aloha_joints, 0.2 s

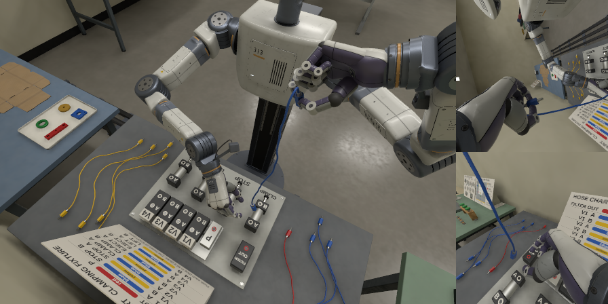R joints 67 21 -76 95 59 -46 65, 548 125 207, -22 58 -78, 93 37 2, 20, tips 15 22 124, 15 71 126, 6 44 74, -10 40 66, -21 39 60. L joints 94 46 -36 91 125 -88 -85, 488 165 613, 63 -53 -57, 64 77 0, 2, tips 18 -36 106, 18 -60 106, 6 -46 63, -11 -43 56, -22 -42 51. Torso joints 765. Base. Camera 814 210 897, -51 -26 -82, -50 87 3
[1.633, 0.805, -0.622, 1.592, 2.185, -1.544, -1.475, 0.02, 0.018, -0.036, 0.106, 0.018, -0.060, 0.106, 0.006, -0.046, 0.063, -0.011, -0.043, 0.056, -0.022, -0.042, 0.051, 1.170, 0.370, -1.318, 1.660, 1.030, -0.800, 1.131, 0.21, 0.015, 0.022, 0.124, 0.015, 0.071, 0.126, 0.006, 0.044, 0.074, -0.010, 0.040, 0.066, -0.021, 0.039, 0.060, 0.765, 0.000, 0.000, 0.000]

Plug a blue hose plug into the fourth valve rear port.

[1.633, 0.806, -0.621, 1.592, 2.185, -1.544, -1.476, 0.00, 0.019, -0.046, 0.101, 0.020, -0.049, 0.100, 0.006, -0.046, 0.063, -0.011, -0.043, 0.055, -0.021, -0.042, 0.051, 1.170, 0.362, -1.318, 1.662, 1.019, -0.806, 1.144, 0.21, 0.015, 0.022, 0.125, 0.015, 0.071, 0.126, 0.006, 0.044, 0.075, -0.010, 0.040, 0.066, -0.021, 0.039, 0.060, 0.765, 0.000, 0.000, 0.000]
